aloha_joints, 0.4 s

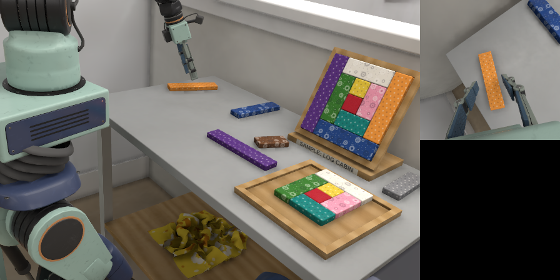R joints -48 84 -67 52 -122 -59 37, 722 219 68, 30 -19 -94, -54 -84 0, 64. Torso joints 383. Base. Camera -396 -717 521, 72 53 -44, 62 -78 8
[-0.831, 1.464, -1.171, 0.907, -2.128, -1.029, 0.646, 0.47, 0.383, 0.000, 0.000, 0.000]

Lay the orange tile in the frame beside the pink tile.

[-0.788, 1.519, -1.167, 0.831, -2.123, -1.022, 0.686, 0.47, 0.383, 0.000, 0.000, 0.000]
